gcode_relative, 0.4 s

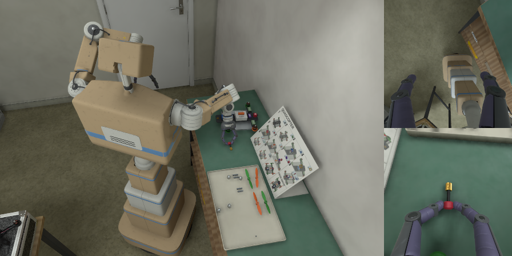R 310 -423 17, -43 -25 -87, -50 87 0, 15, tips 0 -15 146, 0 16 146. L 383 144 279, 0 0 -100, 0 -100 0, 126, tips 0 75 146, 0 -74 147. Base. Camera -699 -550 1293, 62 23 -75, 33 -94 -1

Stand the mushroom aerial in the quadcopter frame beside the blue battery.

T1 G91 G1 X-1.5 Y-0.1 Z15.8 A5.2 B-8.6 C-0.3 S0.1
T2 G91 G1 X0.3 Y0.4 Z-0.1
